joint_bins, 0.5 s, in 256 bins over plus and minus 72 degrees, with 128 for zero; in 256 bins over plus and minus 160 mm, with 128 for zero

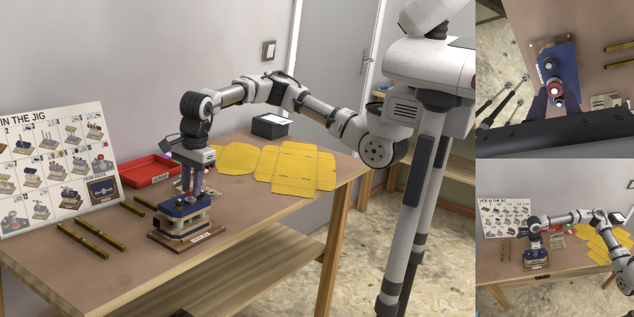R joints 10 104 -87 99 -76 91 9, 629 331 955, 0 0 -100, 99 -17 0, 28. Torso joints 601. Base. Camera -56 1377 1547, 44 -82 -37, -86 -50 9

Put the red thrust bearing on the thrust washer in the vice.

128 126 126 129 126 126 128 0 128 128 128 128
